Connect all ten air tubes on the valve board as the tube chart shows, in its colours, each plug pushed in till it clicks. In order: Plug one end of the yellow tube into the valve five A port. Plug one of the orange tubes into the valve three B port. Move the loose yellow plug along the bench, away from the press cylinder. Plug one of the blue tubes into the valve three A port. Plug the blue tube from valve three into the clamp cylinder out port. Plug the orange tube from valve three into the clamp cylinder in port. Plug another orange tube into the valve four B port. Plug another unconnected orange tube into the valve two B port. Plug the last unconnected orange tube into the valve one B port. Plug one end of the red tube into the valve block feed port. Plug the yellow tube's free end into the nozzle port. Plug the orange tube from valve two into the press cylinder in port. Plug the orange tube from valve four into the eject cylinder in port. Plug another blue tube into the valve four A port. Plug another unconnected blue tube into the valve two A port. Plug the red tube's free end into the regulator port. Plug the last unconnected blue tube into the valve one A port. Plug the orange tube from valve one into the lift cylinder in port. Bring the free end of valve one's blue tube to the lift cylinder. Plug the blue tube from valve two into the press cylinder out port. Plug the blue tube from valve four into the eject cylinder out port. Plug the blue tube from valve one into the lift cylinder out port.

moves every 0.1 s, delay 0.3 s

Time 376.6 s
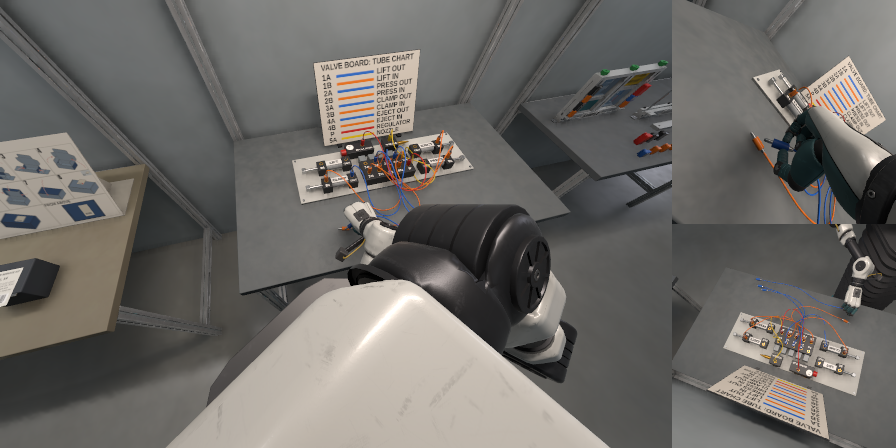C560 R514655341511594531454477586002t518534606i518558608m507545563r490543556l478541551e580609255 E455560

R518490534507512484500t502514493i503486492
R519488530506514485500
R521488525505514485500t503515492
R522487520504515485500
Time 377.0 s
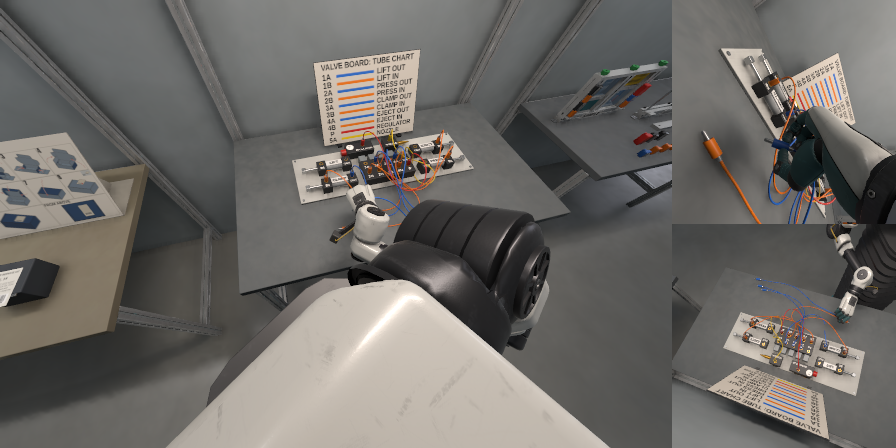C560 R522652357535585539460477588001t517535606i522557608m507545562r489543556l478541550e574614266 E455560

R523487514503515485500
R523487511502515485500
R522487512502515486500
R519485517502516487500t502513493i502488493
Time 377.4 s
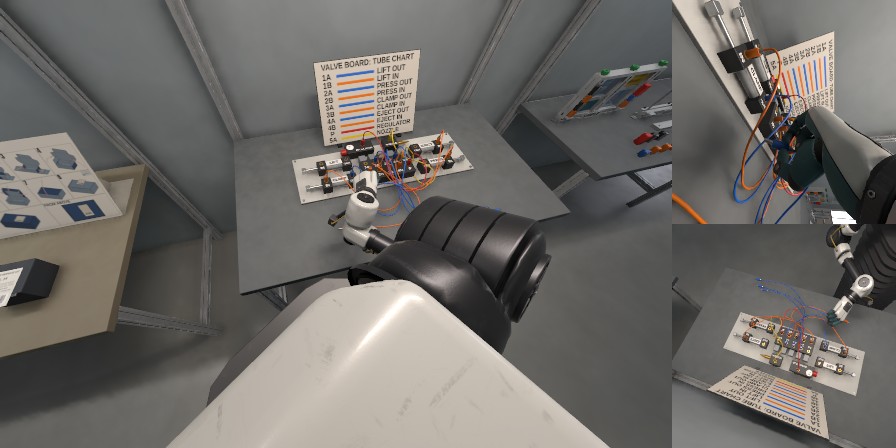C560 R532647366558574534473478594001t517534606i519557607m507545562r489543556l478541550e569617273 E455560

R515484524502518489500t503514493
R506484534501518491500t503515492i501487492
R495484544500519495500t503513493i496489493
R486485552498517498500t504514492i497488492
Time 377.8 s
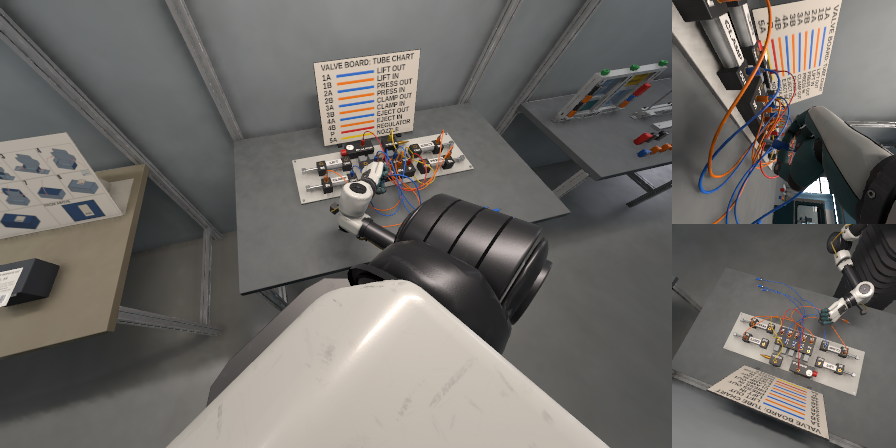C560 R541641371576561522489479597001t517534606i523556607m507545562r489543556l478541550e562619283 E455560

R482488555496513501500
R482497554494507503500t503515491
R483508551493502505500
R487522541491498506500
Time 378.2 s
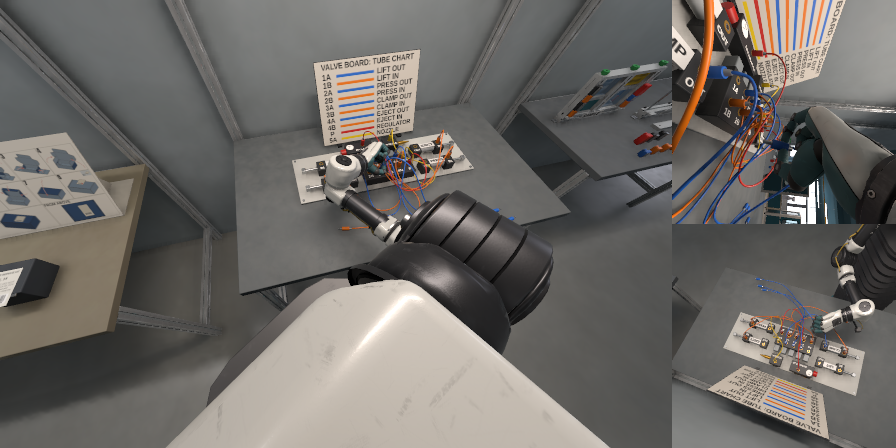C560 R540636387583556502511481597001t518535606i520557607m507545562r489543556l478541550e542619301 E455560

R492532526490496506500
R496535513491495505500
R498530504495495504500
R498519501498496504500
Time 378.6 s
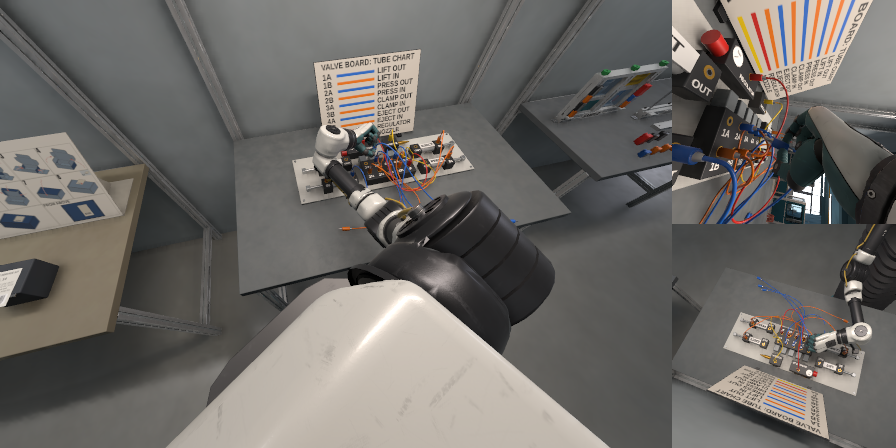C560 R535641405579561492516492598001t519535606i519557607m507545562r489543556l478541550e527613314 E455560

R499509499
R500501499500499501500t502511494i502491495
R500498499t501506497i501495498
hold
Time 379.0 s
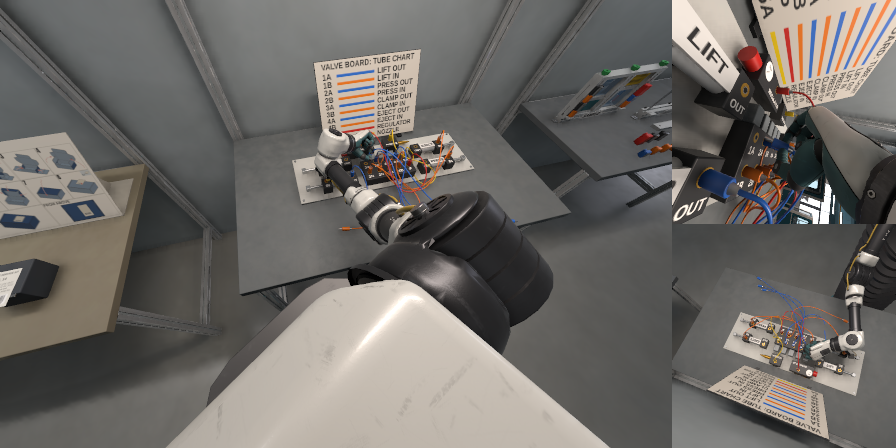C560 R534652408576564491511500599001t519535606i519557607m507545562r489543556l478541550e526613314 E455560

hold
Ri501494497
R500497498
R501497497
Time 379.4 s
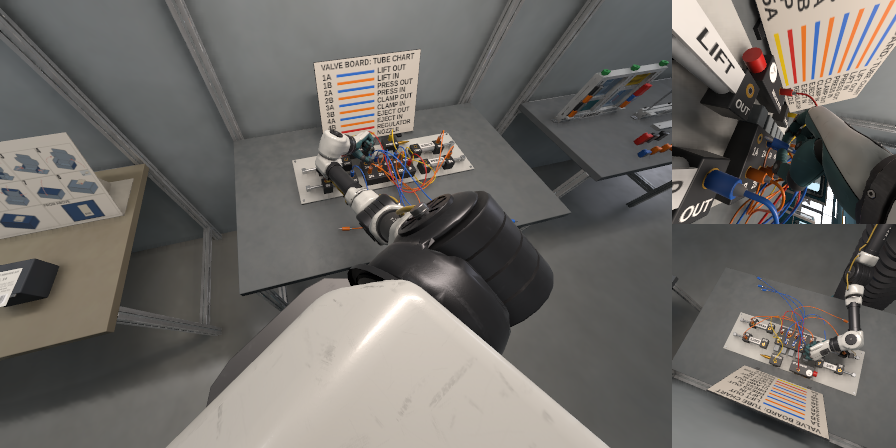C560 R534652408576564492511500599002t519534606i519557608m507545562r489543556l478541550e526613314 E455560

hold
hold
R500498499
hold
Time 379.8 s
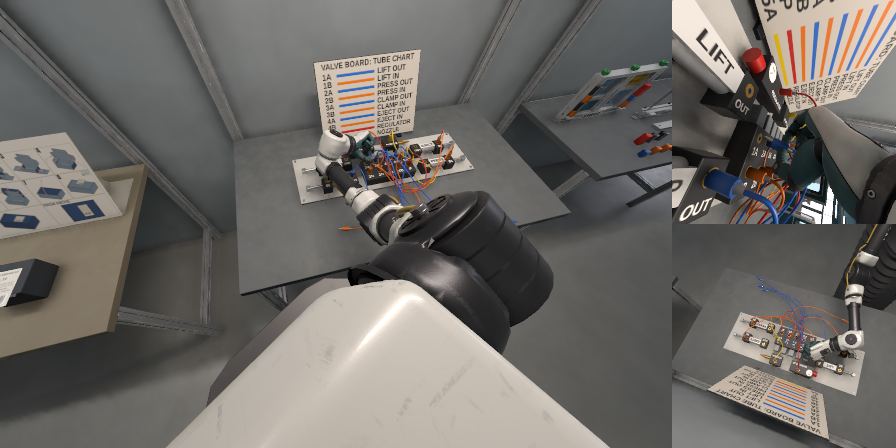C560 R534652407576564492510500599002t519534606i519557608m507545562r489543556l478541550e526613314 E455560

hold
R501500499t500506497i501495497
R502503499t500505498
R502504498
R500504498
R498503497i500496498
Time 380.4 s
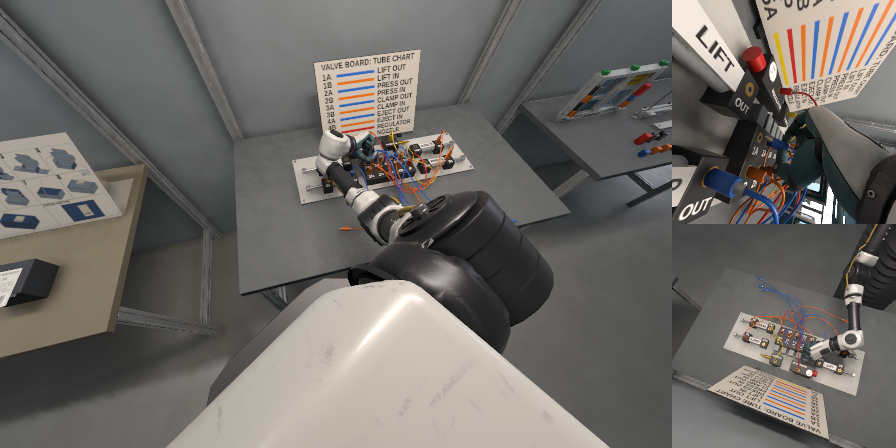C560 R535652408576564492511500599002t519534606i519558608m507545562r489543556l478541550e526613314 E455560

R496502497
R494500499
R493499500i501495498
R492500501t500506497i501494497
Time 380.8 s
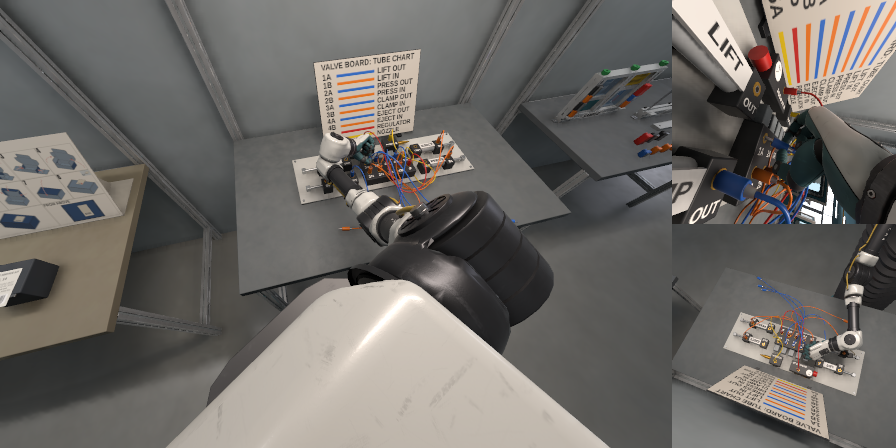C560 R534654407576564492510500599002t519534606i518558608m507545562r489543556l478541550e526613314 E455560

R492501501t501507497i501493497
R494503500t501508496i501492496
R497504499t502509496
Rt502510495i502491495
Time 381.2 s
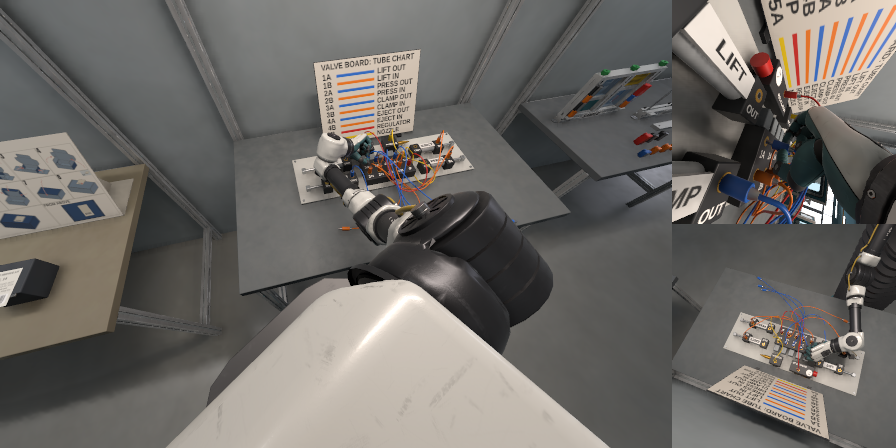C560 R532654408576564492511500599002t518534606i518558608m507545562r489543556l478541550e523612315 E455560

hold
hold
hold
hold
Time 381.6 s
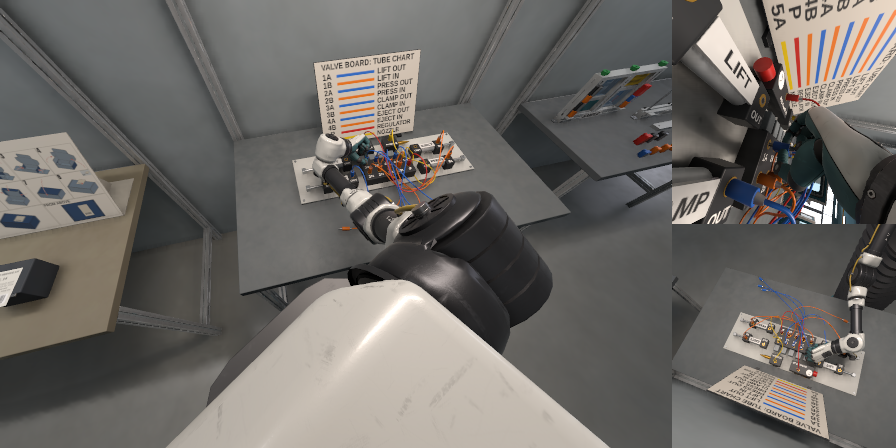C560 R531655408576564492510500599002t518534606i519558608m507545562r489543556l478541550e522612315 E455560

R500501498t502515492i502486491m500500501r500500501l501500501
R500502497t503520488i504481487
R500505497
R500508496t504521487i503480486r500500499
R500510497i504480487m500500499
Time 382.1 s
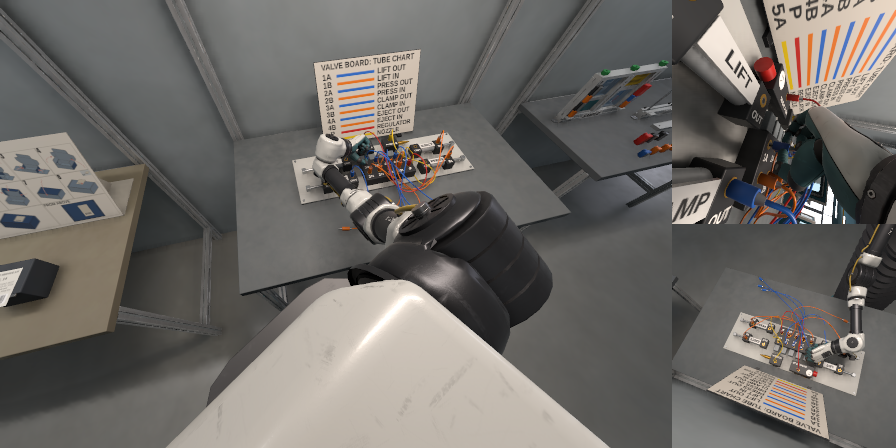C560 R531655408576564492510500599002t518534606i520558608m507545563r490543556l478541551e522612315 E455560

R501512497
R501514497
R501514497
R500513497t504520488
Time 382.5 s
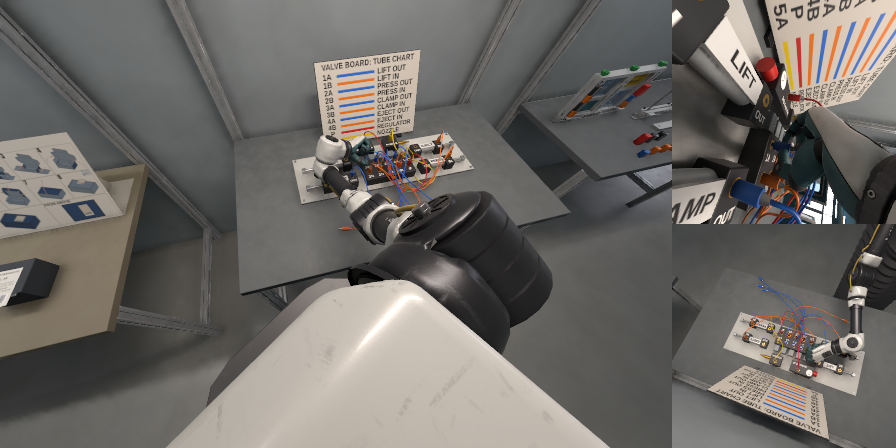C560 R531657409576564493510499599002t517535606i518558608m507545563r490543556l478541551e522612315 E455560

R500514497
R500514497
hold
hold
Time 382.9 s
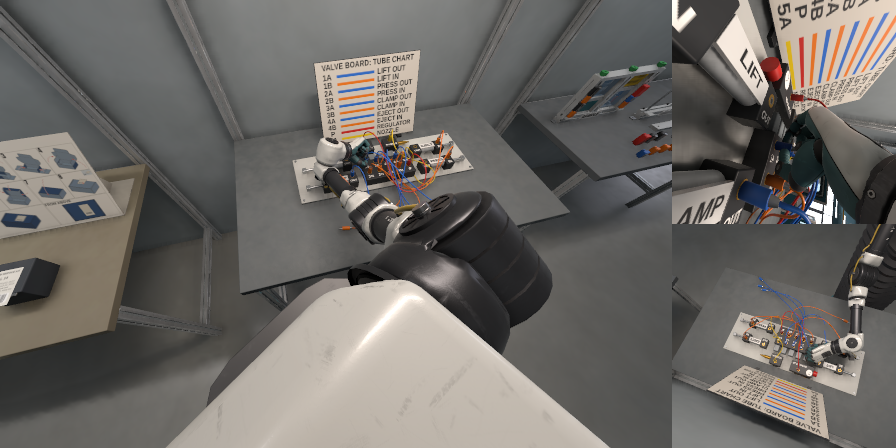C560 R531659409576564493510499599001t515535605i518558608m507545562r490543556l478541551e521612316 E455560

hold
R500503498t505518491i504481488m500500501r500500501
R500497499t504509496i502490493m500499505r500498504l500500502
R499495499t503498502i500502498m500497508r501496505l501498507
R499494499t503494501i500506499m499499507r500499504l500499505
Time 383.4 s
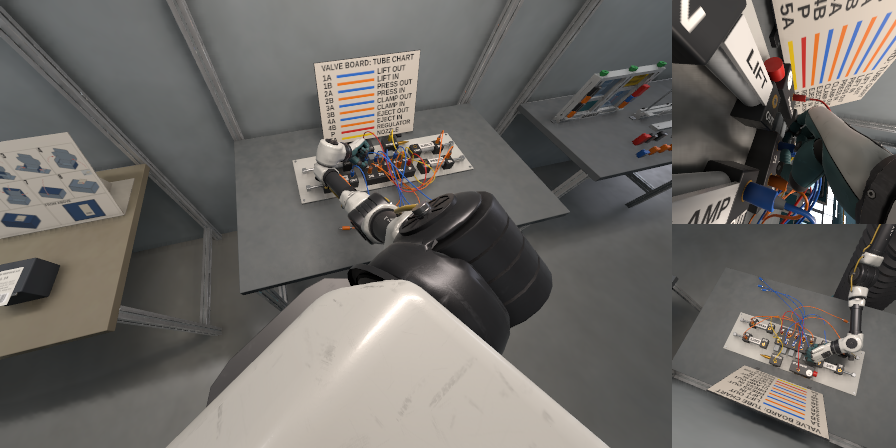C560 R531659409576564493510499599001t514535605i518558608m507545562r490543556l478541551e521612316 E455560

R496490499t502494501i499507500r500500503l500499503
R493486499502501500500t501494501i499506501m500500502r500500502l500500502
R487478499506502502500t500499500i499502500m500500502r500500502
R484472498509502504500m500500502r500500502
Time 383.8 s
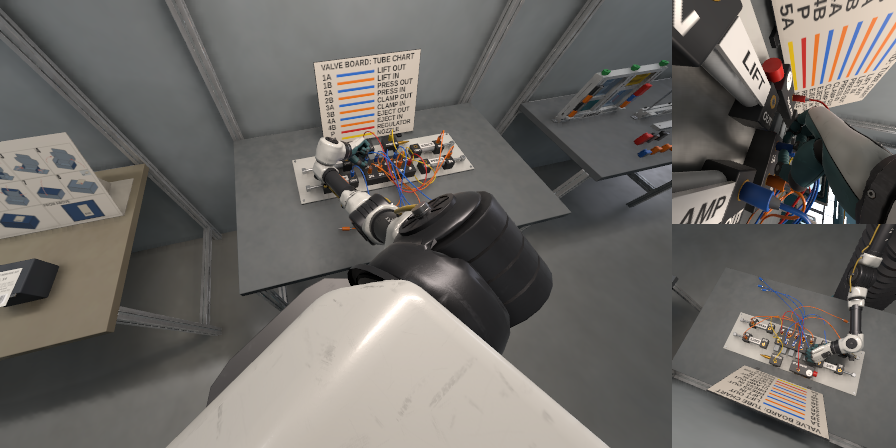C560 R531658408576564492510500599006t517531606i518562607m506543570r490540561l478540557e521612314 E455560

R483464494513501507500i500499500m500500503r500500502l500500501
R485461488516501508500r500500502
R489463478518500510500r500500502
R493470469517498511500l501499501
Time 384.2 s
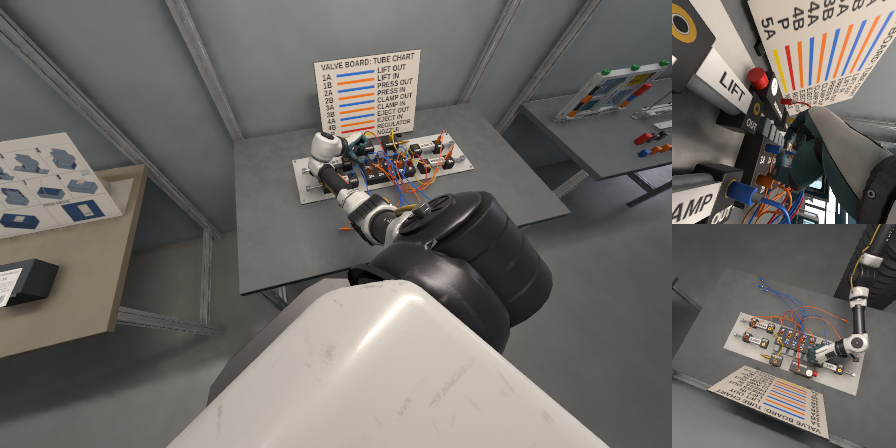C560 R526650408574567496512492599010t518529606i517565608m506543572r490541564l478540558e522614313 E455560

R496481462515495512500
R497489461512492513500
R498496462509488513500
R498498464507486513500
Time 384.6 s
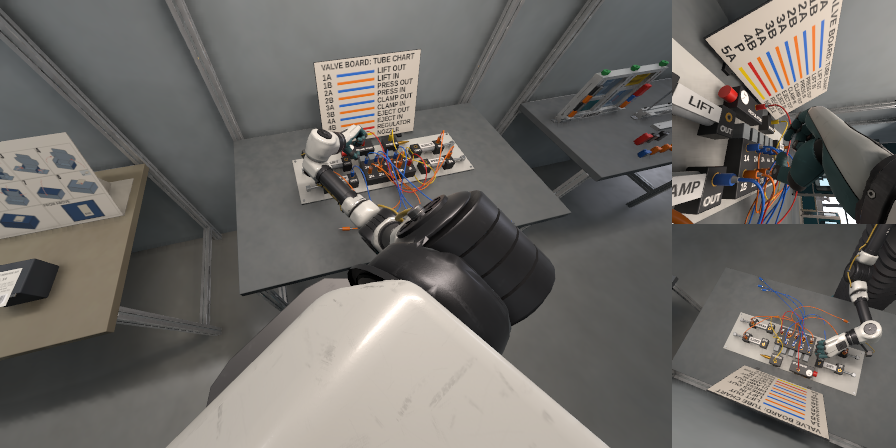C560 R521638400564576514513472595009t518529606i518565608m506543574r490540566l479539560e533620302 E455560

R498500466505484512500
R498501467504483511500
R497503466501482510500
R496505464499482510500
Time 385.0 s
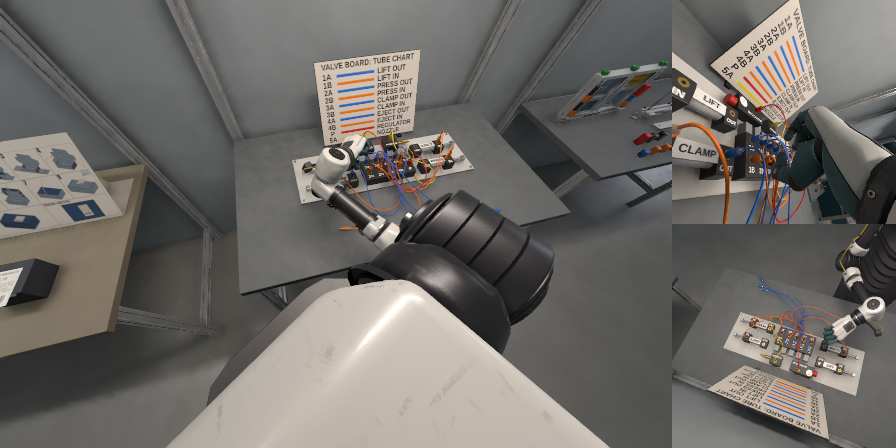C560 R519637387546583532504462592009t518529606i518565608m506543574r490540566l479539560e551622289 E455560

R496507462496483510500
R495509460494483510500
R494513460491485511500
R493517461488488512500
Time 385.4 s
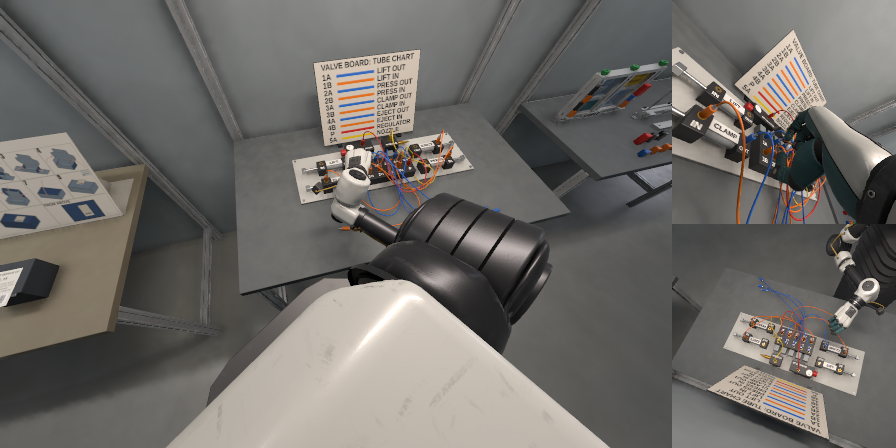C560 R517638374525587542488459591009t518529606i518565608m506543574r490540566l479539560e572614279 E455560

R492521464486493513500
R492522469485497514500
R492523474485500514500
R493523478485502514500
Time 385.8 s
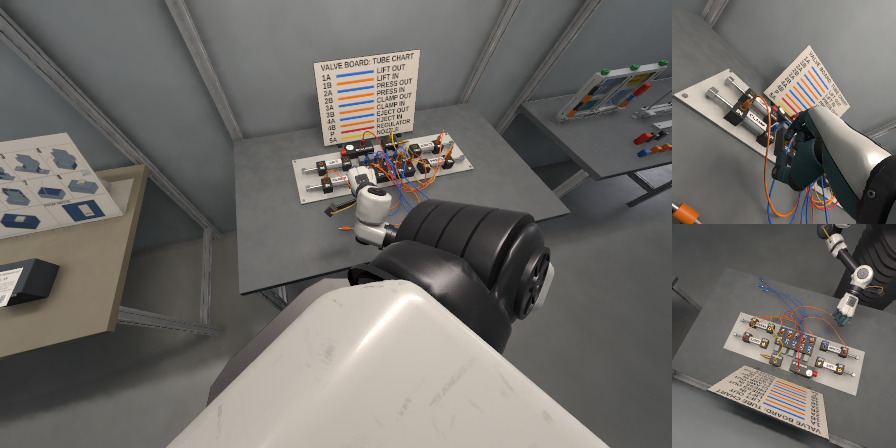C560 R514644358504594534476468592009t518529606i518565608m506543574r490540566l479539560e587602275 E455560

R493524480486504514500
R494524482486506514500
R495522485487507513500
R496521489489508511500
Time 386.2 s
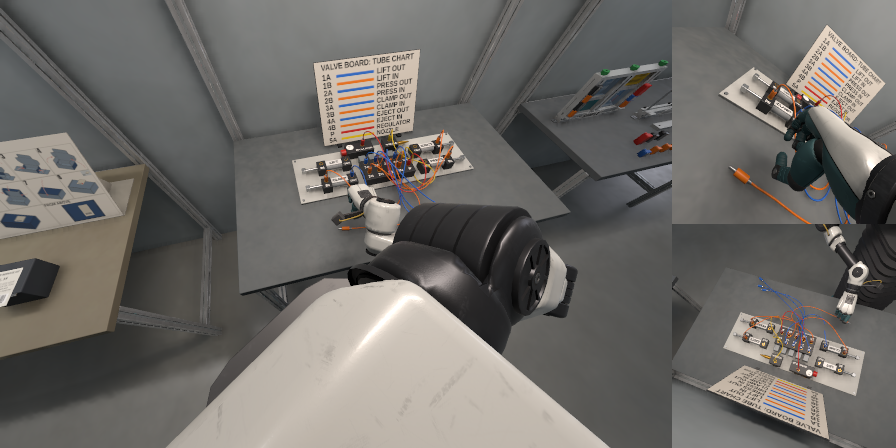C560 R511654348485598515481482597009t518529606i518565608m506543574r490540566l479539560e589600271 E455560

R497518493491507509500
R497514495494505506500
R498508497496503503500
hold
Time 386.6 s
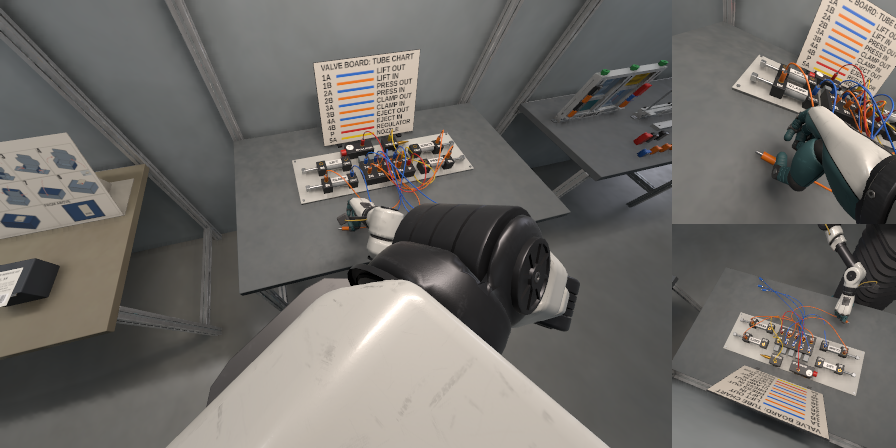C560 R509663342470595502493496600009t518529606i518565608m506543574r490540566l479539560e587603266 E455560

hold
hold
hold
hold
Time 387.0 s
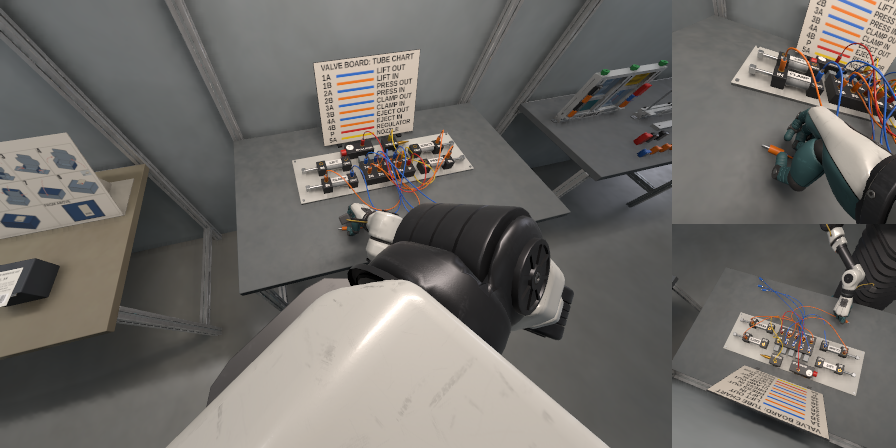C560 R509666341466594499497500600009t518529606i518565608m506543574r490540566l479539560e586604265 E455560

R498500502
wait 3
R498504499
R498510498500502500500
R498515498
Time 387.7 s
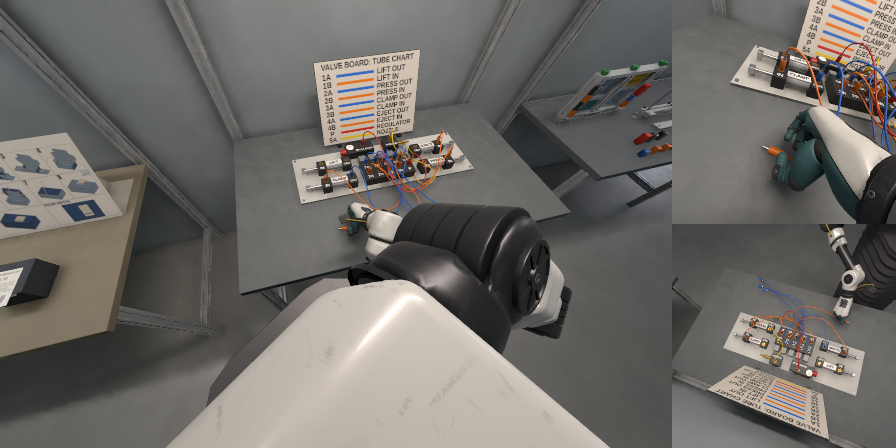C560 R509666341466594499497500600009t518529606i518565608m506543574r490540566l479539560e586604265 E455560

R498515499
R498512500
R498508500
hold
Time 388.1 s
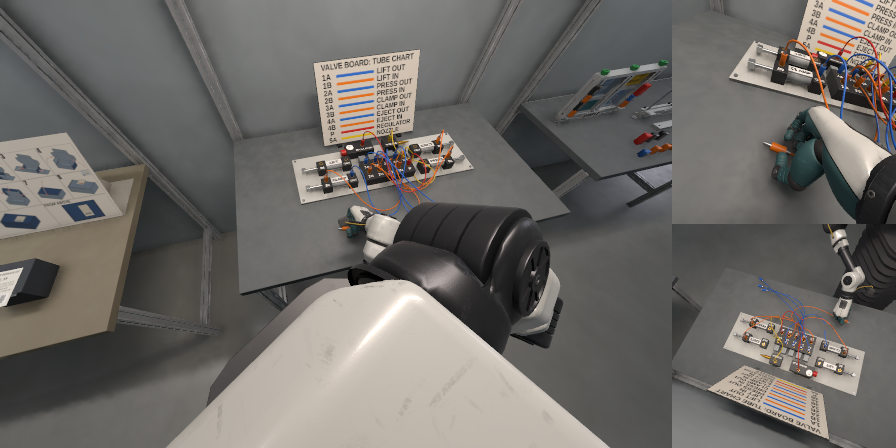C560 R509671341466594499498500600009t518529606i518565608m506543574r490540566l479539560e582608261 E455560

R499501500
hold
hold
Rt500505500i501495500
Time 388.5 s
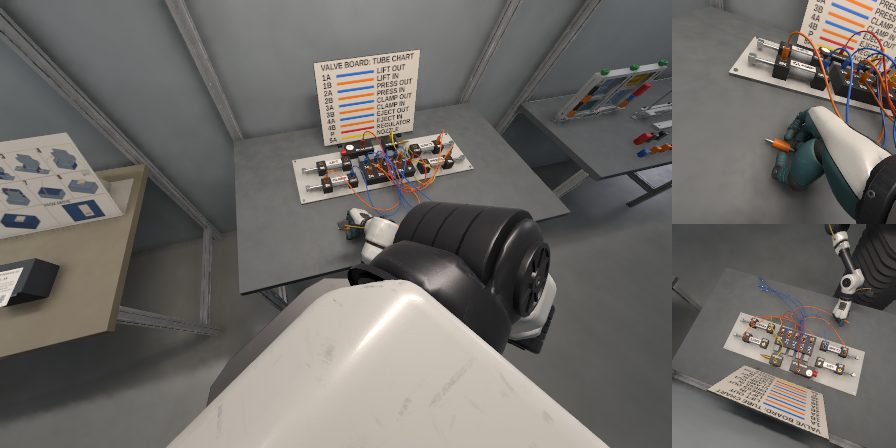C560 R508673341466594499498500600009t518529606i518565608m506543574r490540566l479539560e580609260 E455560

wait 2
Ri500495500
Rt500498500i500499500
Rt500500499i500498499m500501498r500500498l500501498
Ri500498498m500500497r500500497l500500497
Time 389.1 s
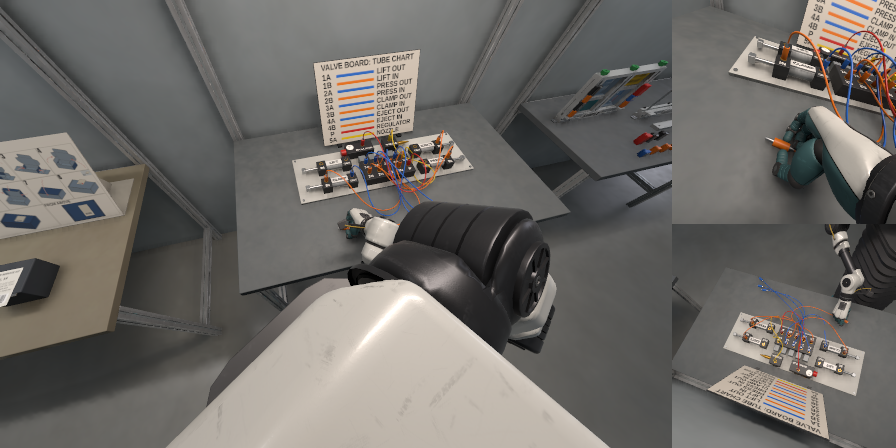C560 R509673341466594499498500600003t518534606i518560608m506543574r490540566l479539560e580609261 E455560

Rt500503499i500497499m500500497
Rt500503499m500500497r500500497l501500497
Rt500502500i500498500m500500497r500500497
Ri501497499m500500497l500501498
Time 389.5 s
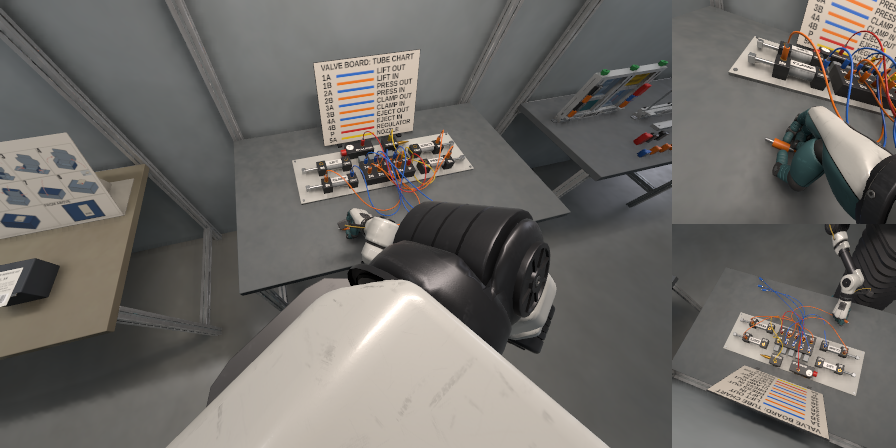C560 R509673341466594499498500600003t518533605i518559607m506543572r490540564l479539558e580609260 E455560

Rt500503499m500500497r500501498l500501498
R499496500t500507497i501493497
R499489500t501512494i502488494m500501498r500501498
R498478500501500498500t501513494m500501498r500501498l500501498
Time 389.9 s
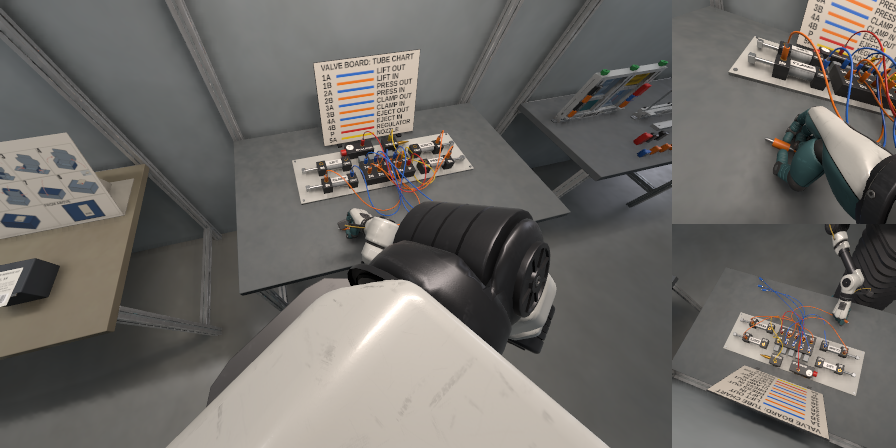C560 R509673341466594499498500600002t518534606i519559607m506543568r490540561l479540555e580609260 E455560

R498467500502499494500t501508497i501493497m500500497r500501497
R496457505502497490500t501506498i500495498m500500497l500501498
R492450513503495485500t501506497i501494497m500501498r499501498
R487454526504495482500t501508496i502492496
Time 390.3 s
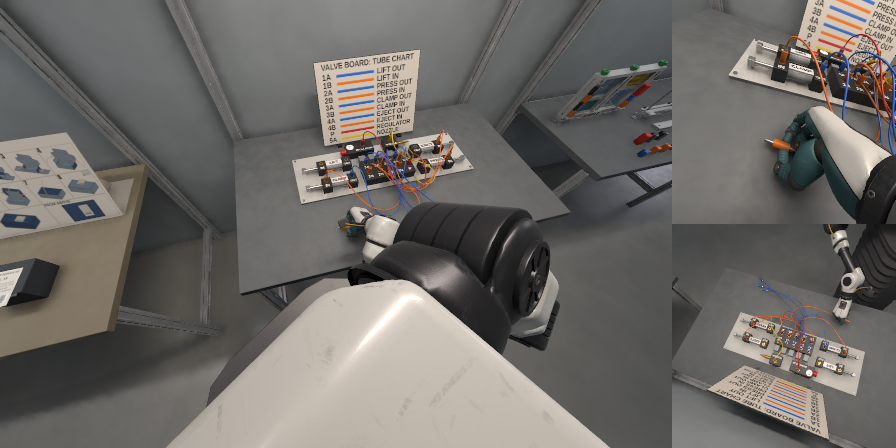C560 R509668341467594500499500600001t517535606i519557607m506544566r490542559l479541553e583607263 E455560

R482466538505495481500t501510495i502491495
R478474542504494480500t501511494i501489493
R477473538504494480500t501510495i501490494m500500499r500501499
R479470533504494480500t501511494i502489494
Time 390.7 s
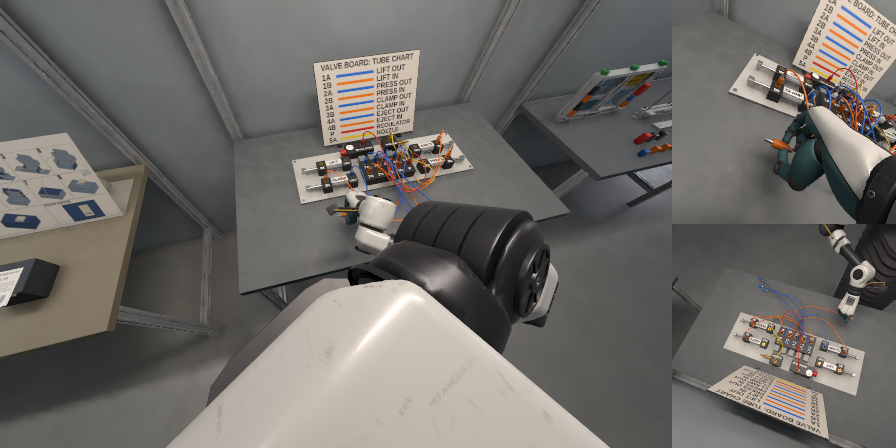C560 R507651348486599503492496600001t518535606i519558608m506545563r490542556l478542551e577611275 E455560

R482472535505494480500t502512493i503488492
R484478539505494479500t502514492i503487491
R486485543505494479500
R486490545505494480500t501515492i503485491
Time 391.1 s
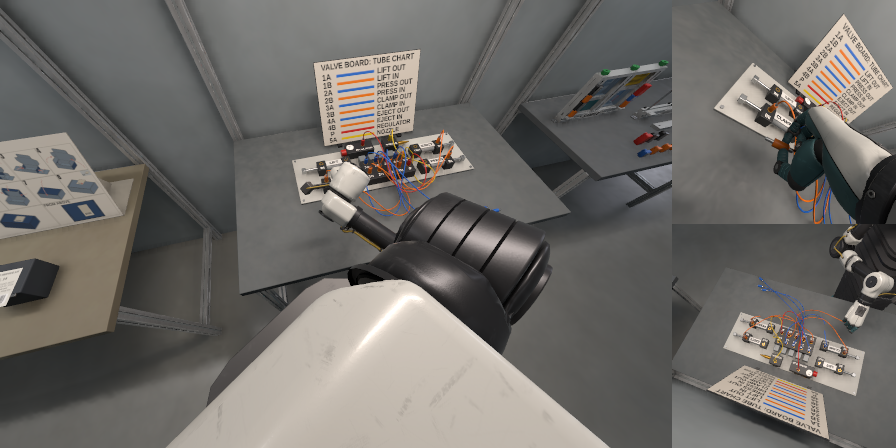C560 R501641362512599508483494598001t518535606i518558608m506545562r490543556l478542551e550624284 E455560

R486492548505494480500
R486494549505494480500
R486497551505494480500
R486504551505494480500
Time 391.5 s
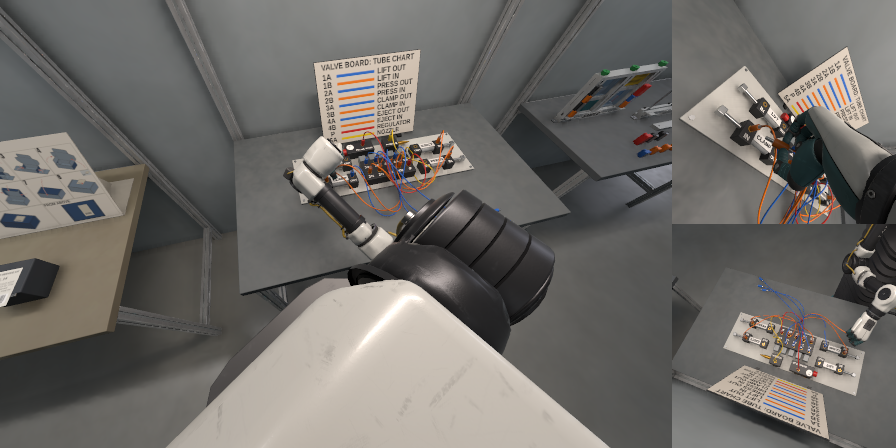C560 R496636380537592515474494596001t518535606i519557608m506545562r490543556l478542551e529624294 E455560

R486515549505494481500
R489527540505494483500
R493536525505495486500
R497537512504496490500
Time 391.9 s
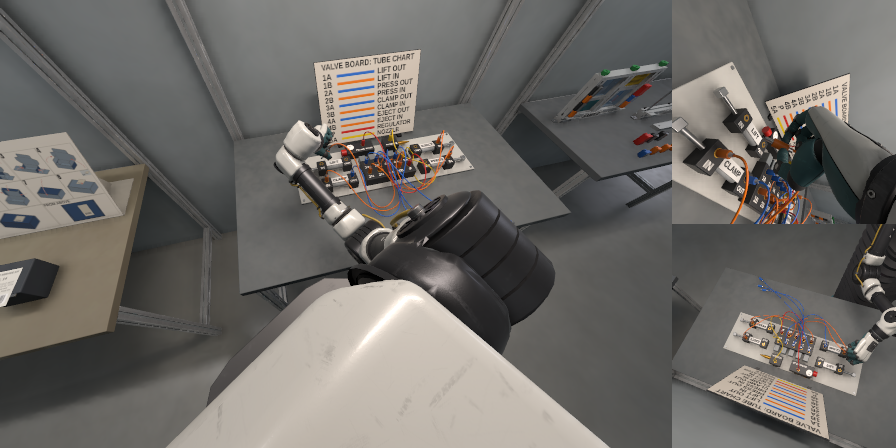C560 R492635400558578523466498594001t518535606i519557608m506545562r490543556l478542551e514618304 E455560

R499530504503497495500
R500519502502498498500
R501509500t501513493i502487492
R500502499t501509496i501491495l500500499
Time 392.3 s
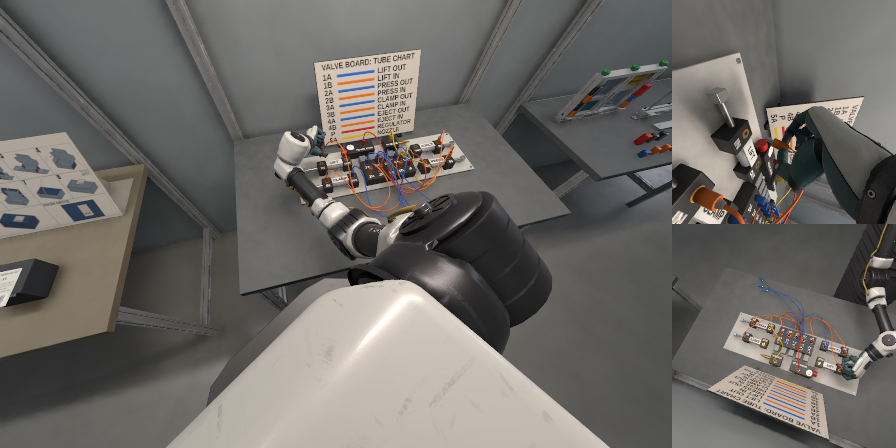C560 R490648410570565530460501592001t518535606i519557608m506545562r490543556l478542551e508616306 E455560

Rt501507497i501493496
hold
hold
hold
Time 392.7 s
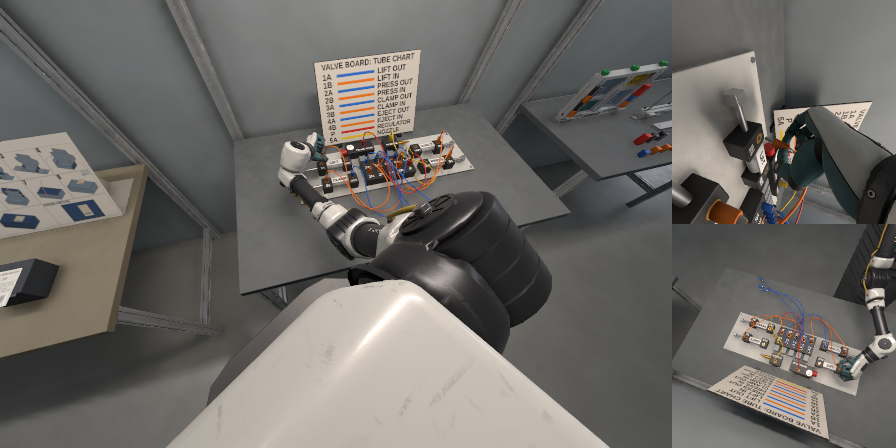C560 R490652410570564531459500591001t518535606i518557608m506545562r490543556l478542551e508616306 E455560

R501498498
R502497497
hold
hold
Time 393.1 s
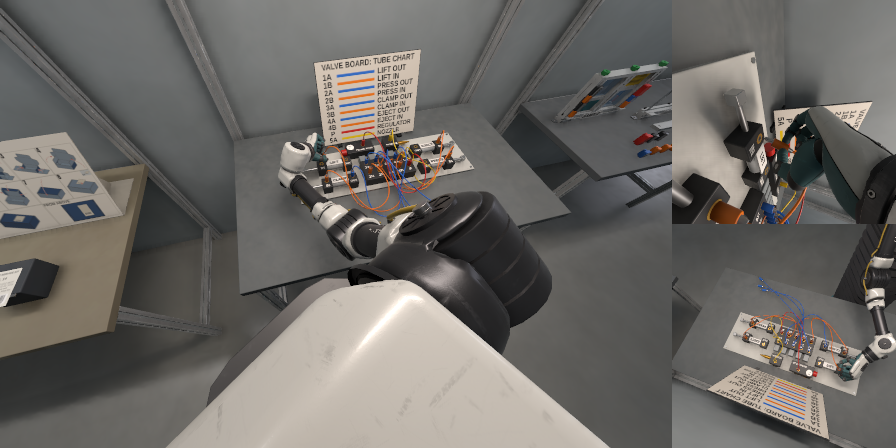C560 R490652410570564531459500591001t518535606i519557608m506545562r490543556l478542550e508616306 E455560

hold
R500501500
R500503500t500506498
R500505500i501494497
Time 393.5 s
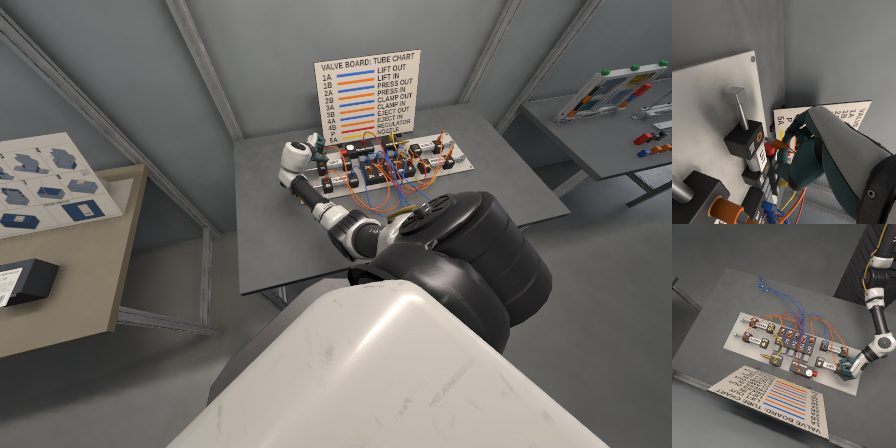C560 R490652410570564531459500591001t518535606i519557608m506545562r490543556l478542550e509616306 E455560

R500504498t500505498
R499503497
R497501495
R495500495i501495497
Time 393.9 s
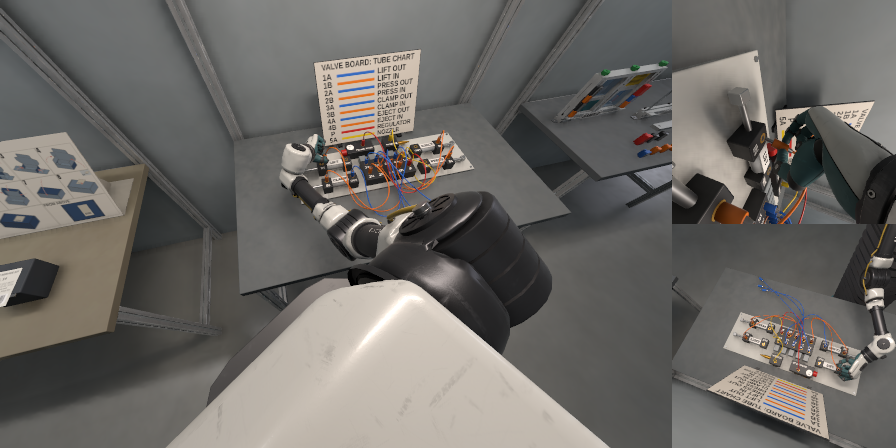C560 R490654410570564531459500591002t518534607i519557608m506545562r490543556l478542550e508616306 E455560

R493500495
R492500496
R491501496i501493496
R494503497t502507497i501492496
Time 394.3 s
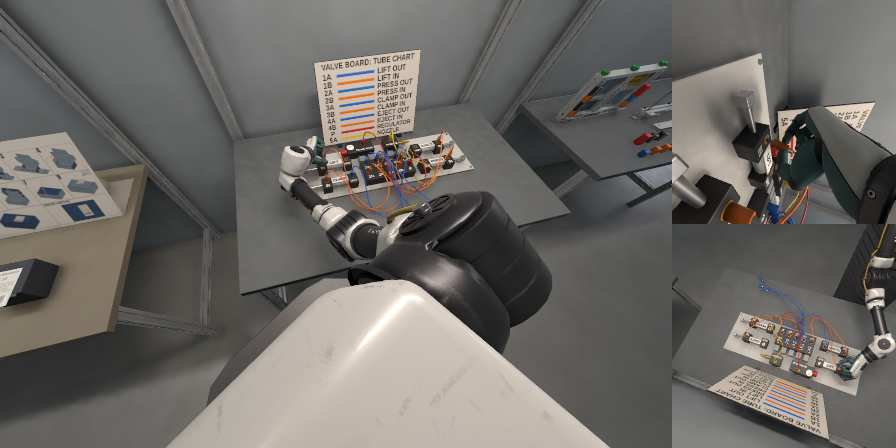C560 R489654409570564532459500591002t517534606i519558608m506545562r490543556l478542550e507616305 E455560

R498505498t502508496
R501504498t502510495i501491495
Ri502490494
Rt502511495i502489494
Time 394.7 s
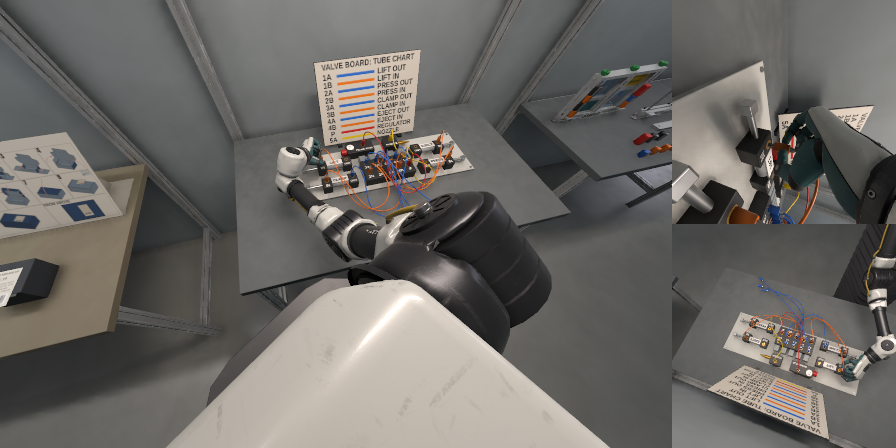C560 R486655409570564532459500591002t517534607i519558608m506545562r490543556l478542550e506616305 E455560

hold
hold
hold
R501502498t503516491i503485490m500500501r500500501l500500501
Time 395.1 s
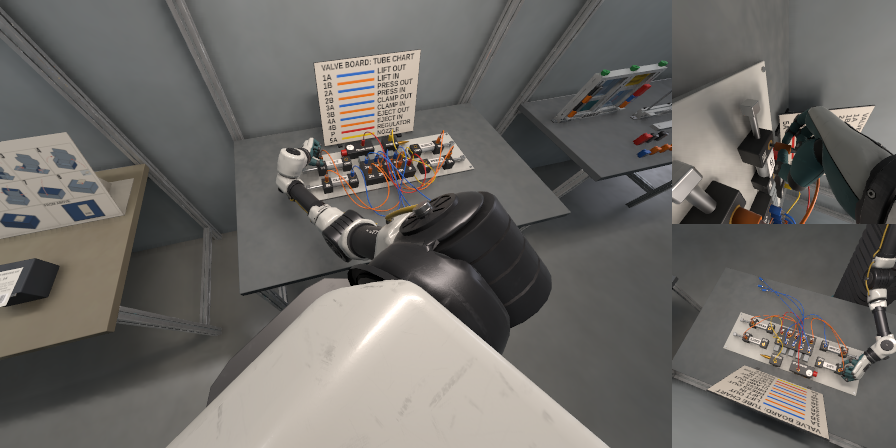C560 R486656409570564532459500591002t517534606i518558608m506545562r490543556l478542550e506616305 E455560

R501503498t504521487i505480486
R501506497
R501507497t503522487
R501510497r500500499
R501513497
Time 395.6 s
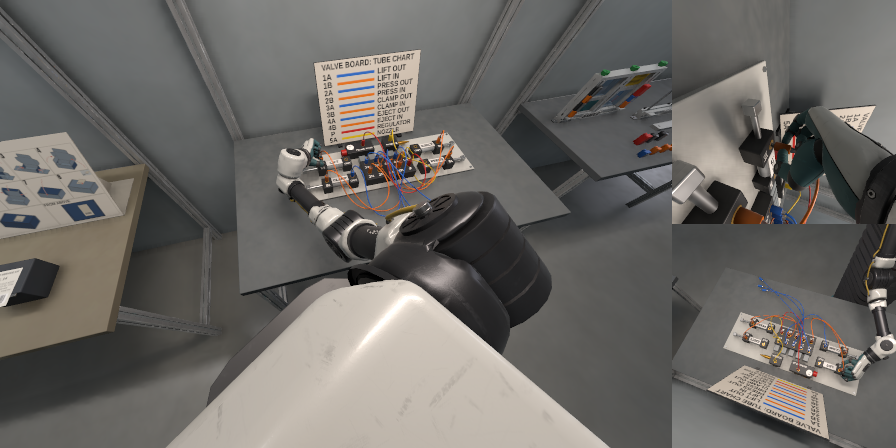C560 R487656409570564532459500591002t517534606i518558608m506545563r490543556l478542551e506616305 E455560

R501515496
R502515496
R502515497
R503515496
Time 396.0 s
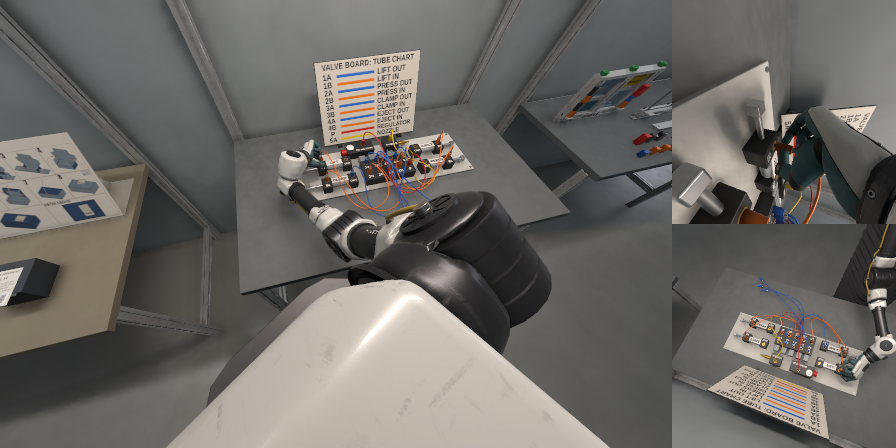C560 R486658409570564532459499591002t516535606i518558609m506545563r490543556l478542551e505616306 E455560

R503515496
R504515496
hold
hold
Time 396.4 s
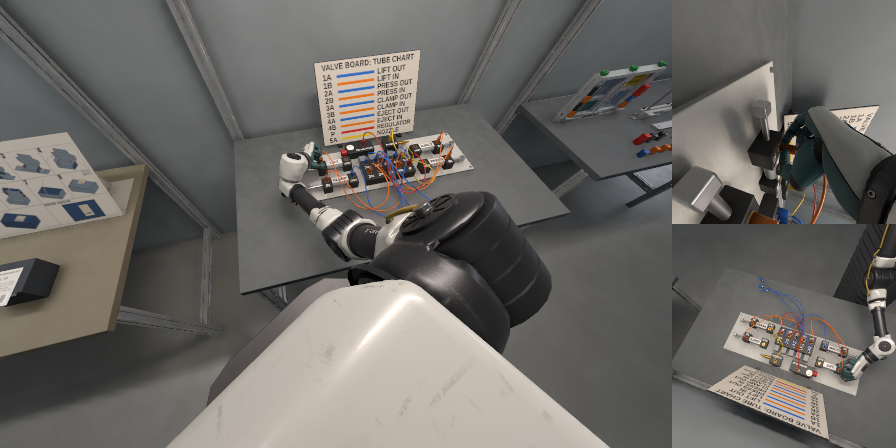C560 R487660409570564533459498591001t514535606i518558608m506545563r490543556l478542551e506616306 E455560

R502505497t506520488
R500498498t505515492i503485490m500499502r500499502l501500501
R500495499t504503499i501496496m500500506r500499504l502497503
R499493498t502496501i499505499m500498508r500497507l501498507
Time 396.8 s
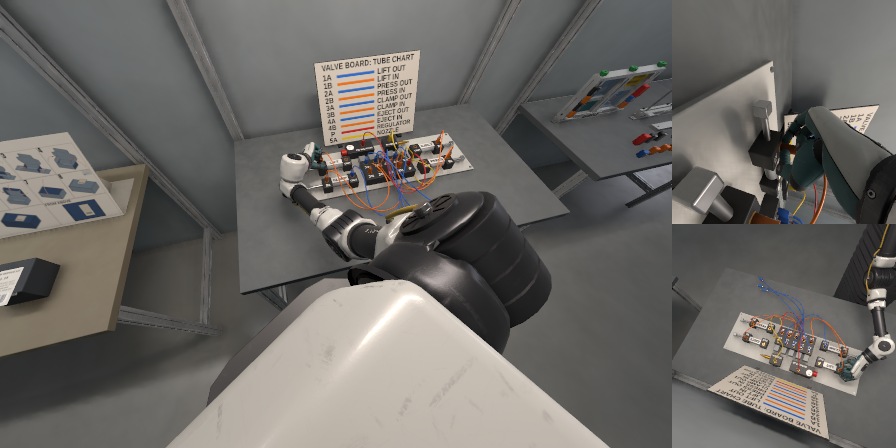C560 R487660409569564533459498591001t515535606i518558609m506545563r490543556l478542551e506616307 E455560

R497491497t502494501i499507499m500499508r500498508
R494488495t501494501i499507500m500499506r500499507l500500504
R489481494t500497500i499503500m500500502l500500502
R485475491m500500501
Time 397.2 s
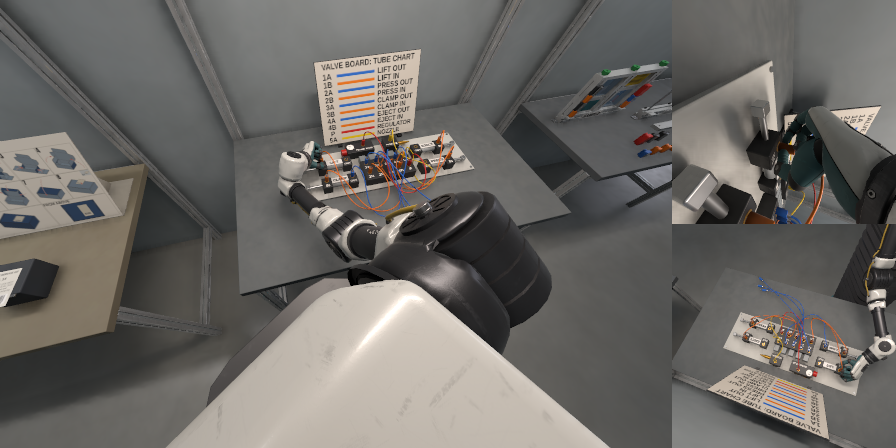C560 R486658408570564531459500591005t517532606i518562607m506543571r490540563l479539557e506616305 E455560

R485468483
R487466474
R493469466r500500499
R499476465
